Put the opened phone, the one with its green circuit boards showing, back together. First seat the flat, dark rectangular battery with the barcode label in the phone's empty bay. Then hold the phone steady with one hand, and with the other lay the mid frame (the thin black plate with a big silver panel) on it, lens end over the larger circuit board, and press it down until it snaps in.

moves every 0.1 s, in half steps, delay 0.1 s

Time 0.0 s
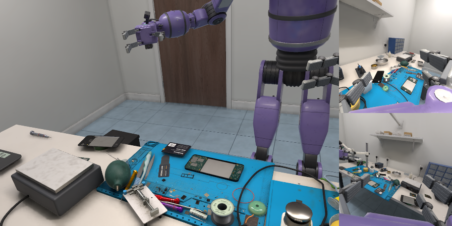C525 R471537505497507400400505503128e554524585 L576555375401507489487470595128e697550441

hold
R500502488499506496500 L497504504492502501500
R497508471496516487500 L492510509478504500500
R497516449494528479500 L487516516464508498500
R500520431489536470500 L482522519452510498500
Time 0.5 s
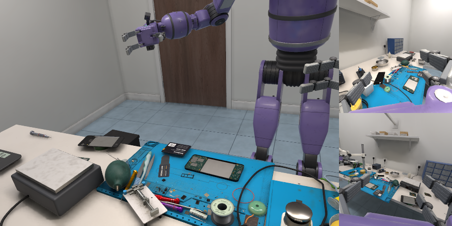C525 R470538501490506401401512511128e556525585 L575556376401506490489481598128e696551442

R504526419489540461500 L480526521446512497500
R507534414489538457500 L480526521444512496500
R512540411490534454500 L480526521442510496500
R518544410491530450460 L480526521442510496500
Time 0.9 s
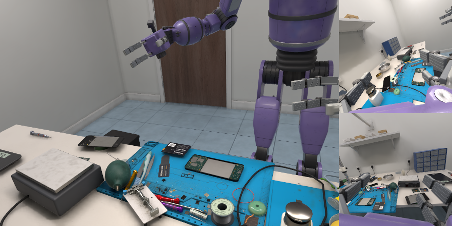C525 R471545483464505407416541535128e566530582 L571562380400506496498523597128e689555445

R524548409493524446460 L478526519442512496500
R530552410496520444460 L479526517442512494462
R533558414502516443500 L479526515442510494500
R538562421508512443463e323416493 L481526515442512494500e492502501
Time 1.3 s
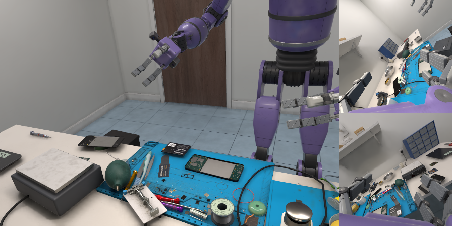C525 R477555463452517414447572544113e555526584 L566567385400509502507563578128e684557447

R537564429516510444500e320420460 L481526515443512492500e489502492
R536564435522508445500e330428429 L481526513443514492500
R534564443527508448500e346436408 L482526511443514490500
R529560448533510451500e364444393 L480524509443514490500
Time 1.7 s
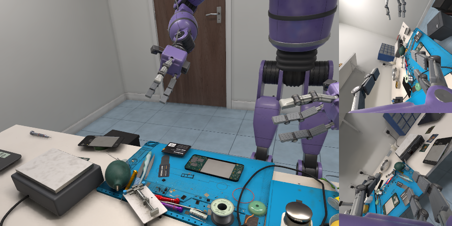C525 R484568449457542420479582554084e519511576 L563573388401515505516587547094e681558446

R526560454537512452500 L482528509445516490500
R523554459538512456500 L483522505445518490500
R520554465542512459500 L485526505445520488500
R518550467545514461500 L485524505445520488500
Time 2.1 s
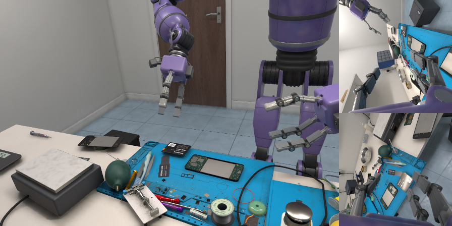C525 R490582438473577442515563576084e494502553 L558579389404527509527596499090e679557442

R516546468547516466500 L485524505446522486500
R515544470548516468500 L485524503448524487500
R513540474548514472500 L487522502448526487500
R510534477543512477500 L487522502450526485500
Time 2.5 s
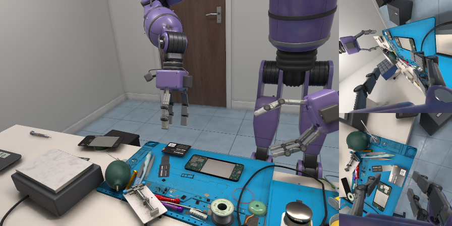C525 R493593432489596475537527589084e486505529 L555584390409540512531584455090e678555435

R507526485533510484500 L487522502450528485500
R504518490524508488500 L488522500452530485500
R503510494515504495500 L488522500454532484500
R502506498506502499500 L488520500454534482500
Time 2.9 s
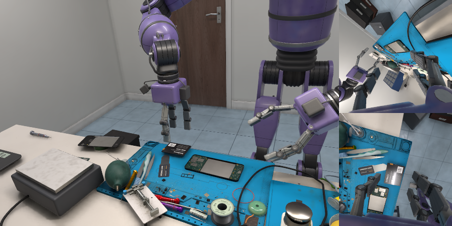C525 R494598429500600499545501589084e486511511 L552589390417554513525557422090e676552427

L490520498454536482500
L492520497456538482500
L492520497461538481500
L493520495461540481500
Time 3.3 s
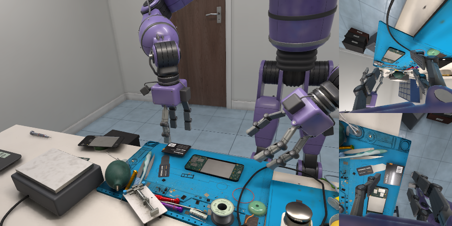C525 R494598429500600500545500589084e487512509 L550594390429569514505524403090e671547417

L493520495461542481500
L493520493463542479500
L495516495469540478500
L495514495473536481500
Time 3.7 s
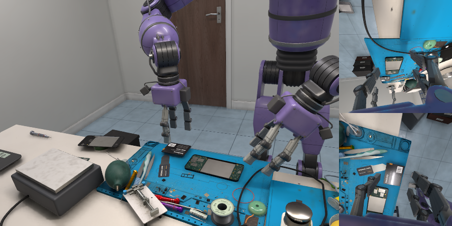C525 R494598429500600500545500589084e487512509 L548597389443581512479500402090e664541407

L497512495478530484500
L498508498486522487500
L498504498491514492500
hold
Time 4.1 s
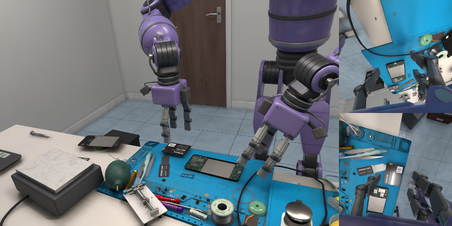C525 R494598429500600500545500589084e487512509 L548600388456590510455488411090e657536401

hold
R500502498
R501516496498500502500
R503534494493500503500
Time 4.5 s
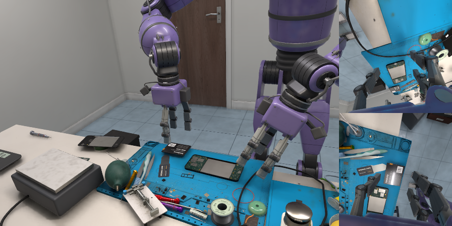C525 R494599428500600499545501589084e487512509 L548600388457590509454487412090e656535400

R503542494493500503500
R503538494494500501500
R501530496496500501500
R502524498
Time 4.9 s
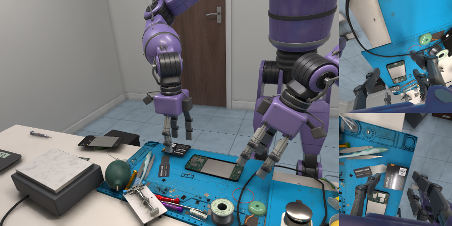C525 R495607427498600495545505589084e489517509 L548600388457590509454487412090e656535400

R500516498
hold
hold
R500500502500500500476
hold
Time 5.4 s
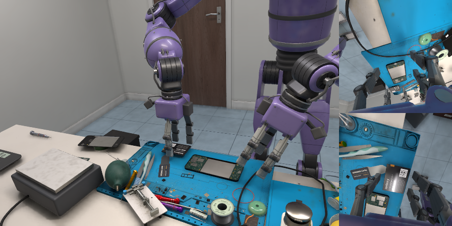C525 R495610427498600495545506589084e490518509 L548600388457590509454487412090e656535400

R500500500
hold
hold
hold
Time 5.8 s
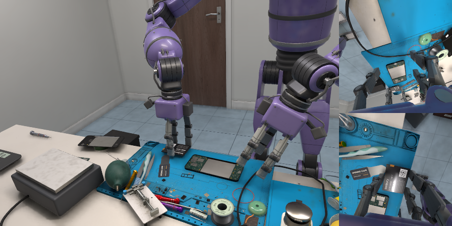C525 R495610427498600495545506589063e490518509 L548600388457590509454487412090e656535400

hold
R500500500500500500495
hold
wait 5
R505480495
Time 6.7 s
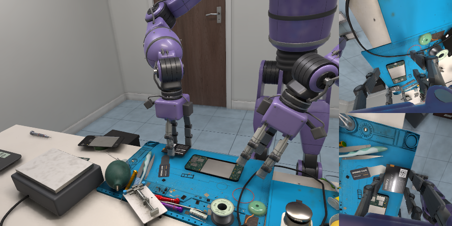C525 R495610427498600495545505589063e490518509 L548600388457590509454487412090e656535400

R515462486498500502500
R537460462
R563472440500502502500
R578484426
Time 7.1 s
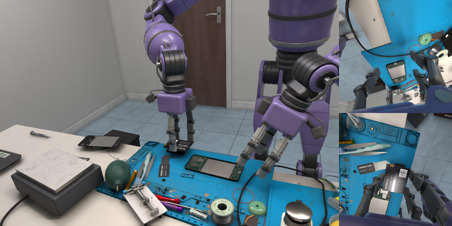C525 R499604423497600494545507589063e489517507 L548600388457590509454487412090e656535400

R580494425502502498500
R575508430505502497500
R568518435507502495500
R555520451507500495500
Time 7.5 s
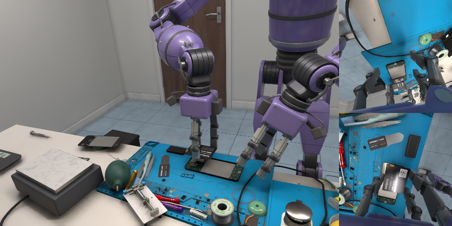C525 R514602409497600495547505588063e496524490 L548600388457590509454487412090e656535400

R539514464505500497500
R519508483
hold
R500500500
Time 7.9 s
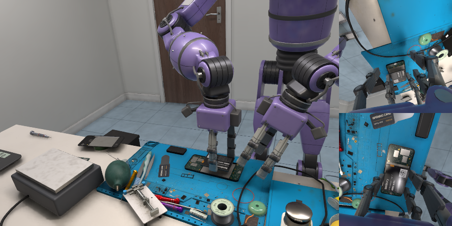C525 R524606399500600500547500588063e502528479 L548600388457590509454487412090e656535400

hold
hold
R498508500
R498518500500502500500
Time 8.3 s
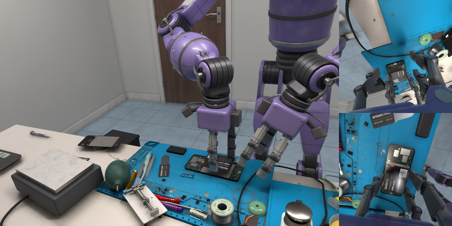C525 R524606399500600500547500588063e502528479 L548600388457590509454487412090e656535400

R498520500
R498514498500500500510
R500506500500500500509
hold
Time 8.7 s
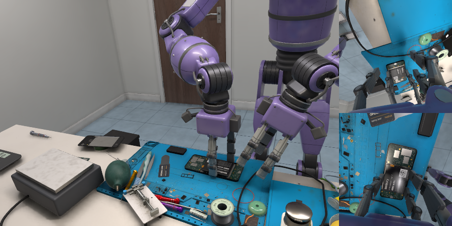C525 R524610399500600500548500588063e504529479 L548600388457590509454487412090e656535400

hold
hold
hold
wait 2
R491480503498498502514
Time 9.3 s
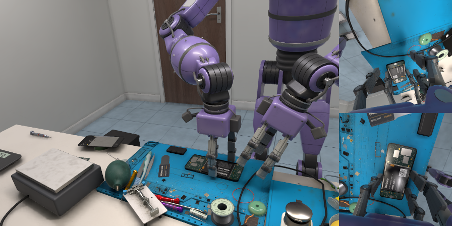C525 R524610399500600500548500588072e504529479 L548600388457590509454487412090e656535400

R480460509495498503500
R451454522490498508500
R427460536485496514500
R412464541483494515500
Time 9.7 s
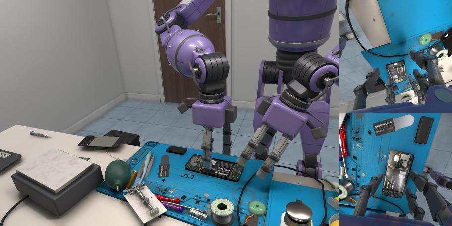C525 R519603401497600496547505588072e499526484 L548600388457590509454487412090e656535400

R408464541483494515500
R408470541485494516500
R406474540487494514500 L498502502
R405480544492494513500 L484506507
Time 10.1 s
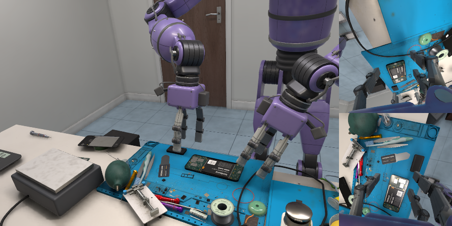C525 R499595410485597483541522589086e489517501 L548600388457590509454487412090e656535400

R403484544496494511500 L469510517
R405492546500494510500 L458514521
R405496546503496509500 L455516523
R405498544505496507500 L458518521
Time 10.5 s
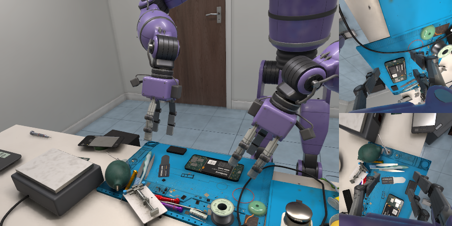C525 R478592420478595478535528589086e484507513 L542602391457590509454487412090e650536402

R403500544505494505500 L462518520500500500500
R403504546508494503500 L473518516
R405508546508496499500 L482516511
R407510545509494494500 L487516506
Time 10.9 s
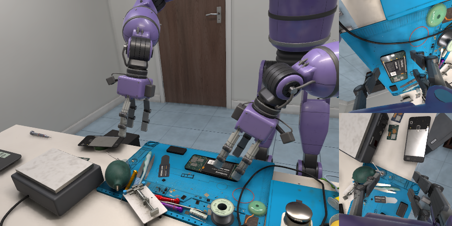C525 R457592430475595481530526592086e482500518 L534606395457590510454488412090e642537405

R407512547512494490500 L489514504
R405516546515494486500
R409518545515494482500 L498502502
R420516539513494482500
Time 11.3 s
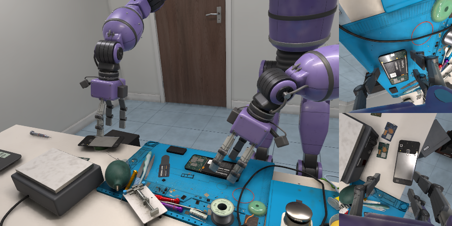C525 R436595440484598489527515595086e481499515 L531609396457590510454488412090e639538406

R431514533511496486500
R444514529510496488500
R455510523510496492500
R467508516507498495500
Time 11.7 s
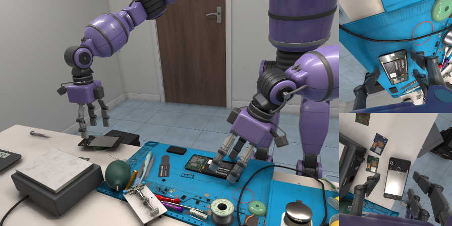C525 R421598448497600496525504597086e483504499 L531609396457590509454488412090e639538406

R480504511505498497500
hold
R498502500504500503500
hold
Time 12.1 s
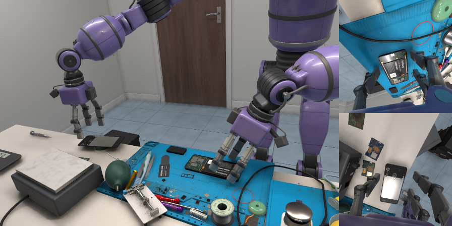C525 R416599450501600499524501597086e487505483 L531609396457590510454488412090e639538406

R500502500
hold
hold
R501516496e517506452
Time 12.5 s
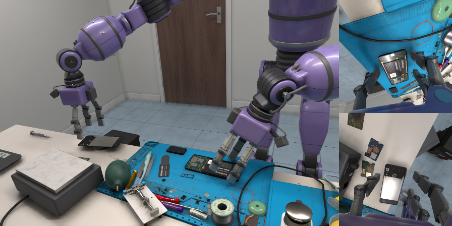C525 R416599450500600500524500597086e487506484 L531609396457590510454488412090e639538406

R505524497e523508439
R507516495500498500500e513506470
R500502500
hold
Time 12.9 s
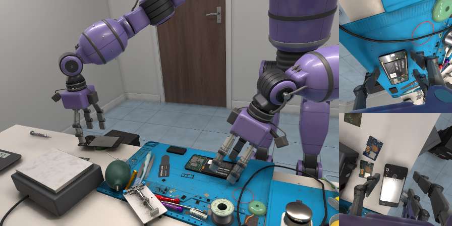C525 R417602449500600500524500597086e489507476 L531609396457590510454488412090e639538406

hold
R500500498
Re505498481
Re510496465
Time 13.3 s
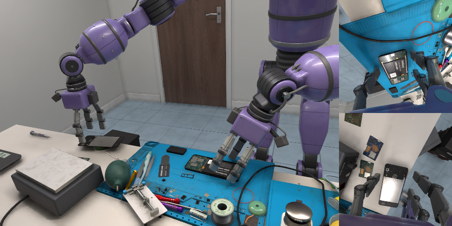C525 R417602450500600500523500597086e490507476 L531609396457590510454488412090e639538406

Re507498471
Re503500484
R498500500e499500494
Re498500500
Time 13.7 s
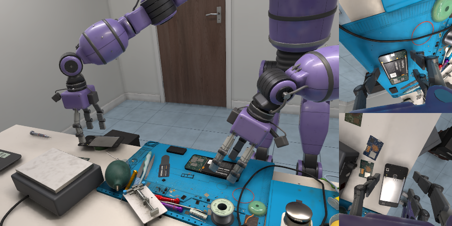C525 R417603449500600500523500597086e491506471 L531609396457590510454488412090e639539406

hold
hold
hold
hold
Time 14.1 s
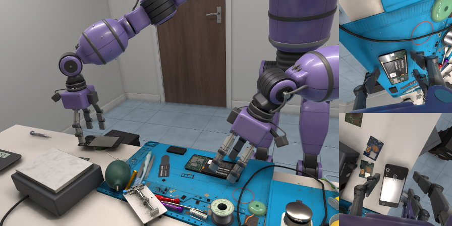C525 R417602449500600500523500597086e491506471 L531609396457590509454488412090e639539405

R500500500
R498498500
R494496497
R492494499
R492492499e486500542
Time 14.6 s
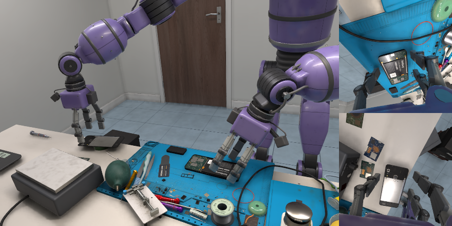C525 R416602449500600500523500597086e490507473 L531609396457590510454488412090e639539405

R496490499498500500500e481500551
R502490500e482498558
R506488501e485494552
R510494504
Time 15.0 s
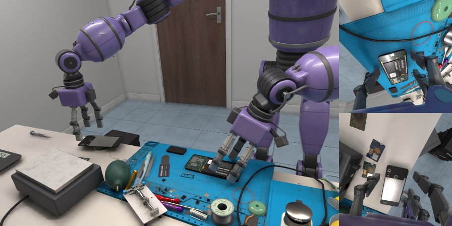C525 R416600449500600499523501597086e486506484 L531609396457590509454487412090e640539405

R508496501500500500500
R502498500
hold
hold
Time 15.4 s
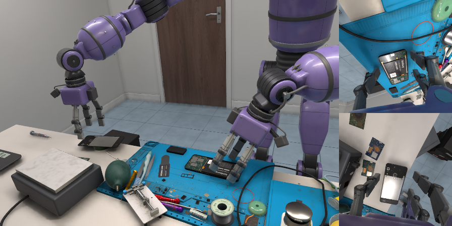C525 R417599450499600500523500597086e484506490 L531609396457590510454488412090e639539405

hold
R500496498 L500496498
R498494498e492498513 Le503506492
Re480502531 L498496498e507520485
